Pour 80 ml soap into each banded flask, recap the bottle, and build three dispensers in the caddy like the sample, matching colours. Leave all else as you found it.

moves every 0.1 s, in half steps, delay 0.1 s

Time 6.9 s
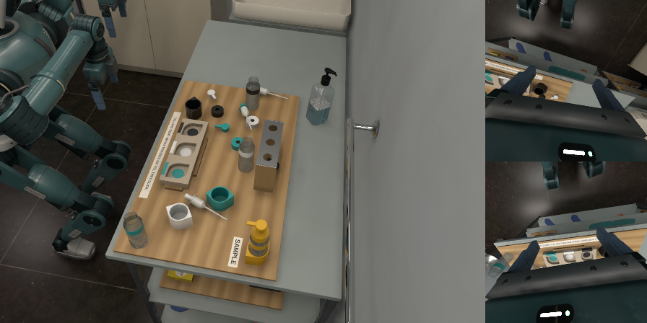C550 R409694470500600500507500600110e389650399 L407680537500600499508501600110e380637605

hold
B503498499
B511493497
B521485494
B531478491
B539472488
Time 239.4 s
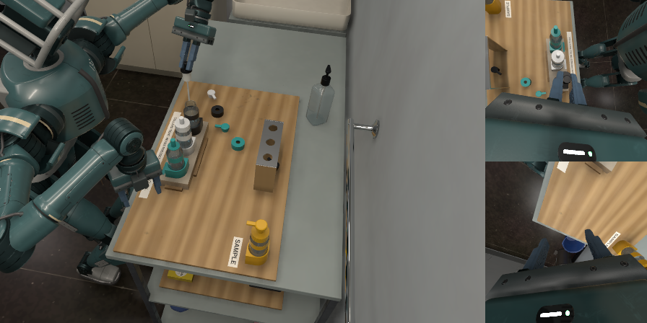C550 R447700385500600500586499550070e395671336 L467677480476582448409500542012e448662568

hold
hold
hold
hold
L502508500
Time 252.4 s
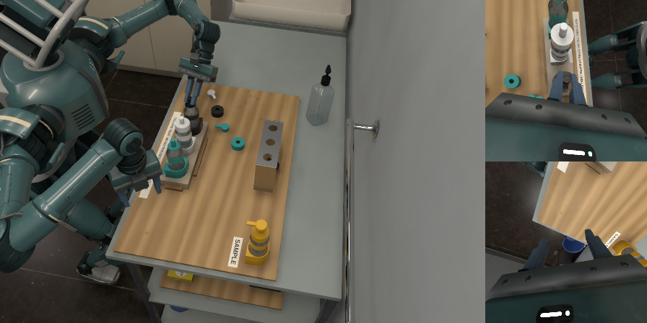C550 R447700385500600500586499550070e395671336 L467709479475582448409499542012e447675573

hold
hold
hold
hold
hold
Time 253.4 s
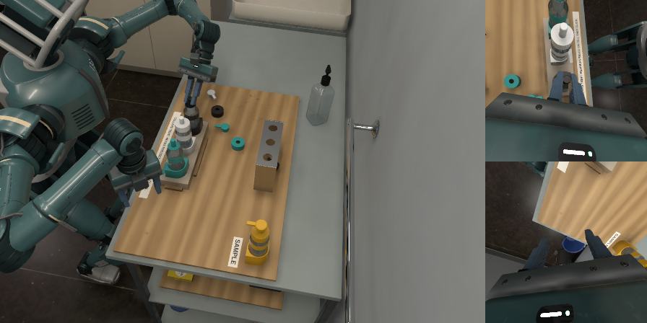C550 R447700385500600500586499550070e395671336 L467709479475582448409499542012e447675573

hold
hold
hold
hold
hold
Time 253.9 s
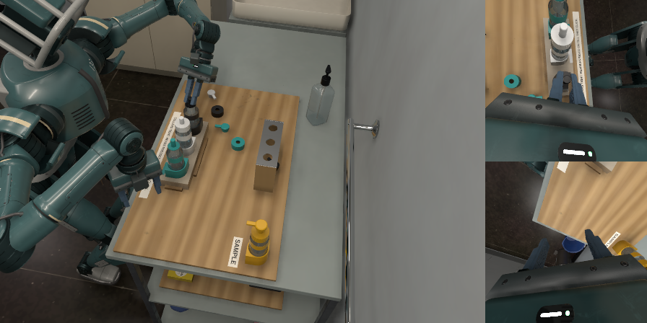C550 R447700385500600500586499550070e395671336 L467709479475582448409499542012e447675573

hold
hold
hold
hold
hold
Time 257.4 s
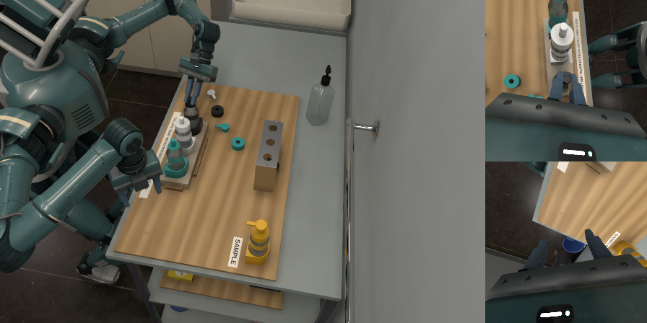C550 R447700385500600500586499550070e395671336 L467709479475582448409499542012e447675573

hold
hold
hold
hold
hold
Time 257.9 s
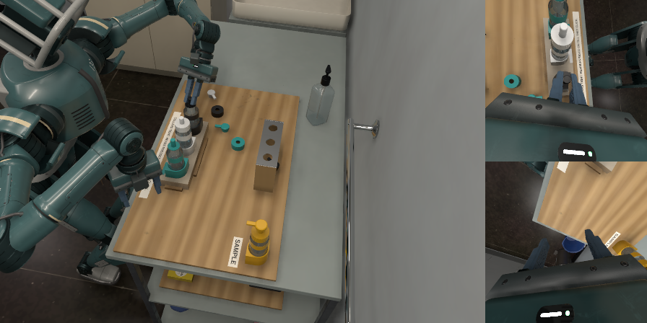C550 R447700385500600500586499550070e395671336 L467709479475582448409499542012e447675573

hold
hold
hold
hold
hold
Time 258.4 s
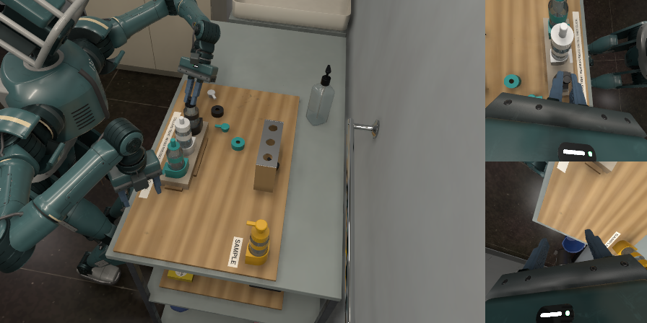C550 R447700385500600500586499550070e395671336 L467709479475582448409499542012e447675573

hold
hold
hold
hold
hold
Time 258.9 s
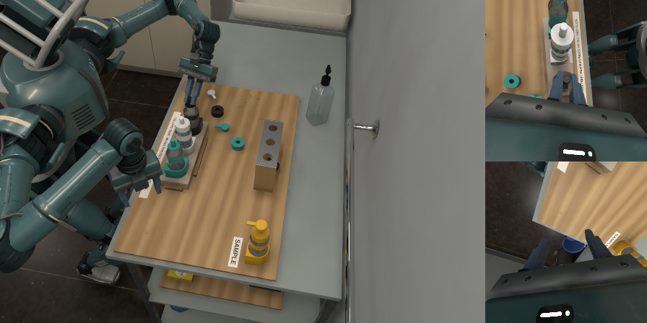C550 R447700385500600500586499550070e395671336 L467709479475582448409499542012e447675573

hold
hold
hold
hold
hold
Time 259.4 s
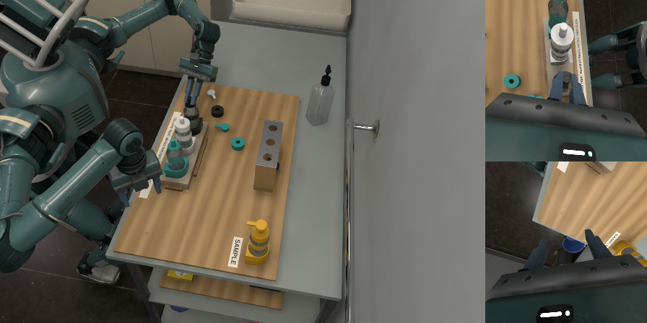C550 R447700385500600500586499550070e395671336 L467709479475582448409499542012e447675573

hold
hold
hold
hold
hold
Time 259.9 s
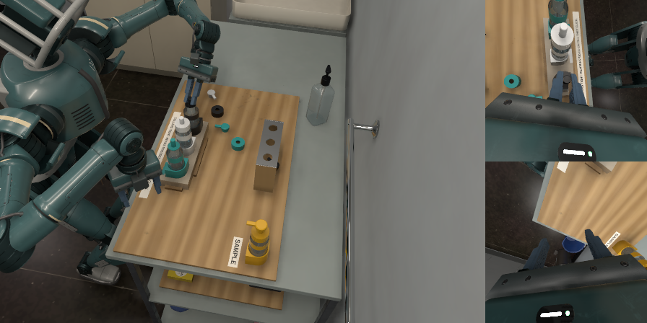C550 R447700385500600500586499550070e395671336 L467709479475582448409499542012e447675573

hold
hold
hold
hold
hold
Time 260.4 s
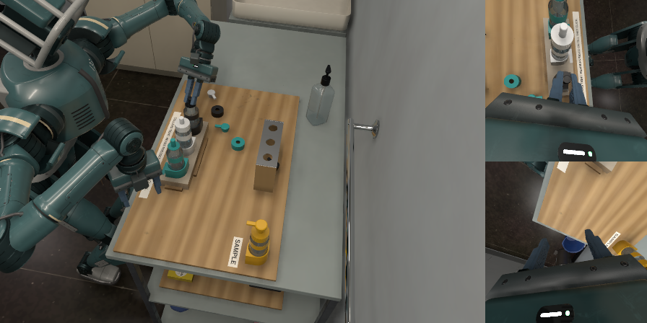C550 R447700385500600500586499550070e395671336 L467709479475582448409499542012e447675573

hold
hold
hold
hold
hold
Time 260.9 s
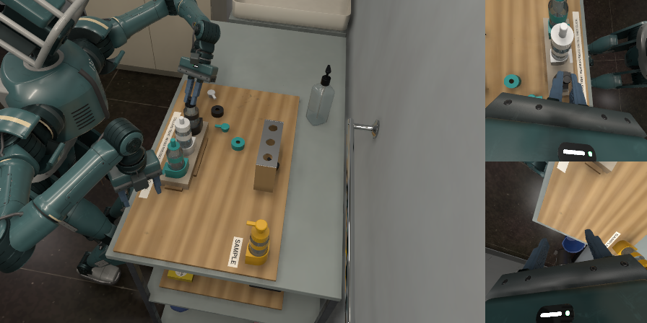C550 R447700385500600500586499550070e395671336 L467709479475582448409499542012e447675573

hold
hold
hold
hold
hold
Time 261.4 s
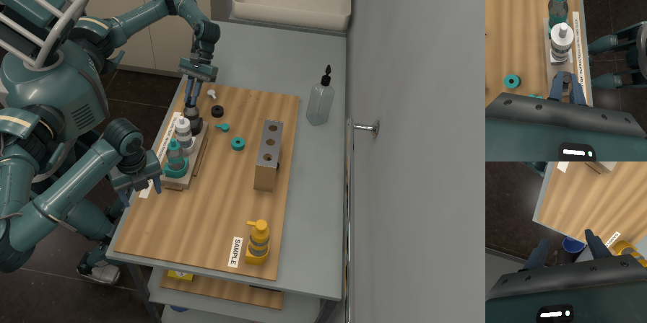C550 R447700385500600500586499550070e395671336 L467709479475582448409499542012e447675573

hold
hold
hold
hold
L502500500500500500517
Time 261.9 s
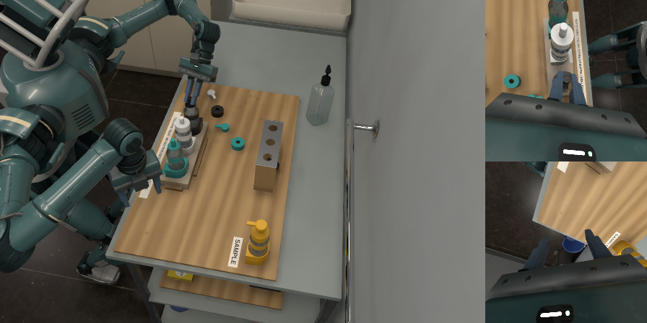C550 R447700385500600500586499550070e395671336 L467709479475582448409499542012e447675573

L502498500
L503484506
L504470510
L503476506
L500492502
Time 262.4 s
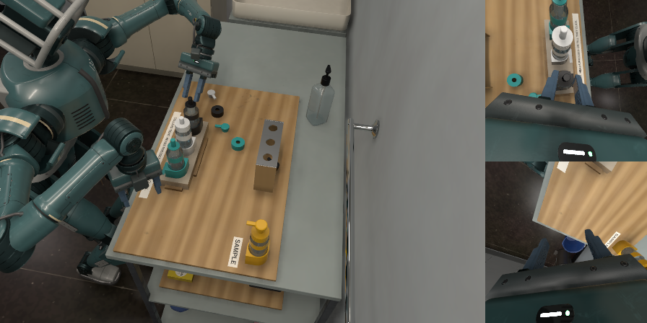C550 R447700385500600500586499550070e395671336 L468705480475582448409499542029e447674573

hold
hold
hold
hold
hold
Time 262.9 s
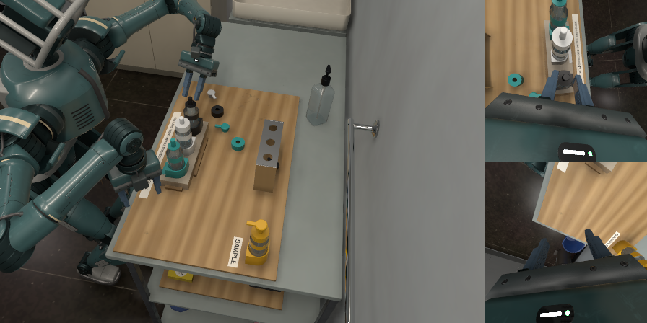C550 R447700385500600500586499550070e395671336 L468705480475582448409499542029e447674573

hold
L504478511503492504516
L508462523508482509500
L509478527515466516500
L508504525520458521500
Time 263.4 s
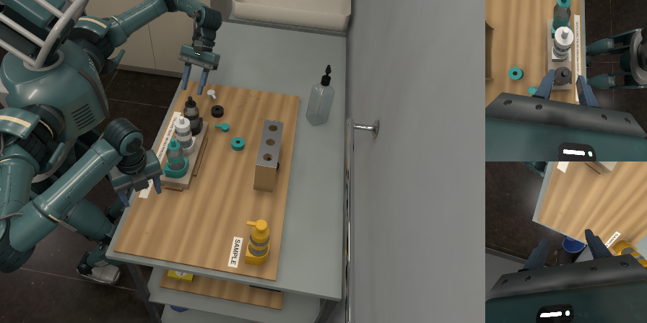C550 R447700385500600500586499550070e395671336 L469700484477583449405491529045e445672575

L505510517515470514500
L503504508505488505500
hold
hold
hold
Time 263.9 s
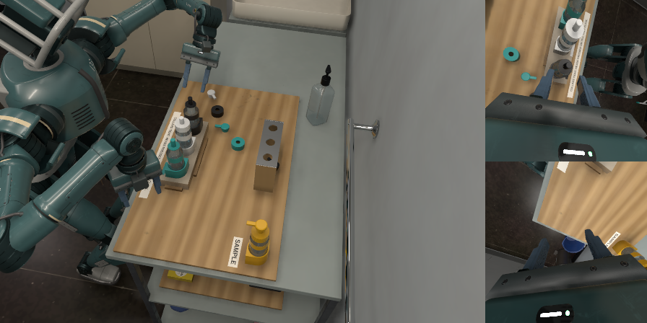C550 R447700385500600500586499550070e395671336 L470702486478585451402483514045e445671575

hold
hold
L502508512510478510500e493492505
L506518525520454521500e486486511
L507522531523444524500
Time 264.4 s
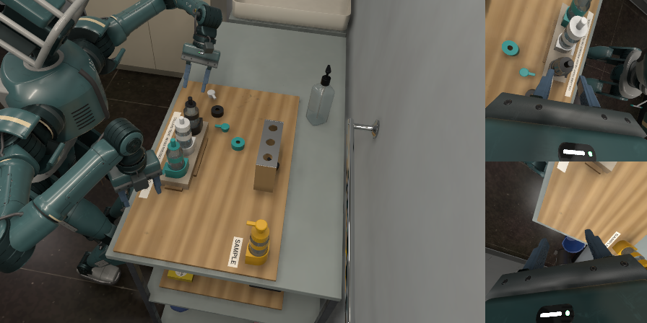C550 R447700385500600500586499550070e395671336 L471704489479586454403475497045e443670576

L507520529522446523500
L505512517515466514500
hold
hold
hold
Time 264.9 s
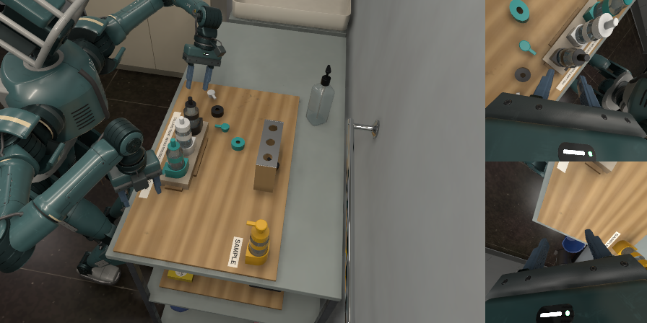C550 R447700385500600500586499550070e395671336 L472706493481589458411467470045e442669578

hold
hold
L502508514510476508500
L507518527518450519500
L507522531520440521500
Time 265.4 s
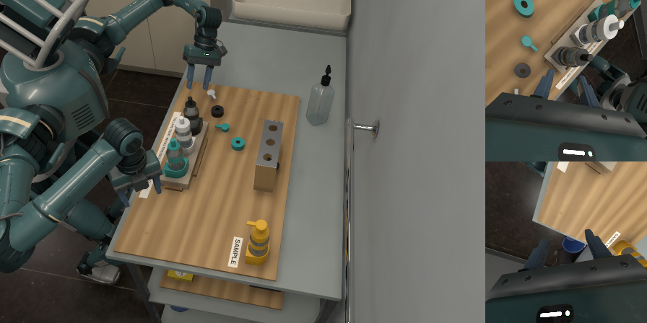C550 R447700385500600500586499550070e395671336 L472708496482590461420464452045e441669578

L507522531522440519500
L507522531522440519500
L509520531519440517500
L507520531519440517500e489496508
L507522531519438515500e489492506
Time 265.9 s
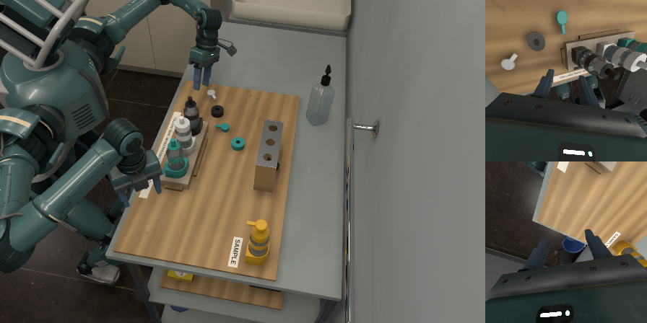C550 R447700385500600500586499550070e395671336 L474714504487594469466466412045e438669581

L507520531519438513500
L507520531519438513500
L507520531518436511500
L507522531516436511500
L507520531516436509500
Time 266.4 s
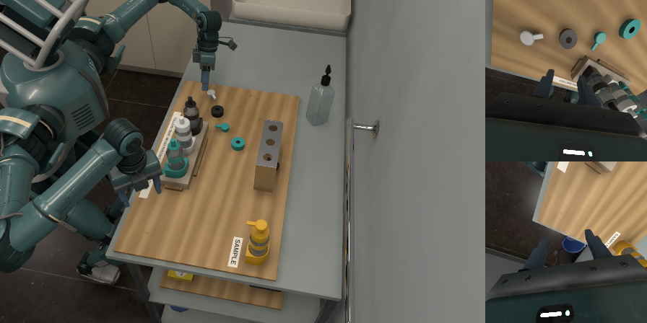C550 R447700385500600500586499550070e395671336 L476720513491597478525481405045e435669583

L509522531516436507500
L509520529515436505500
L507520531515436505500e491496506
L507520531513436504500
L507520531513434504500
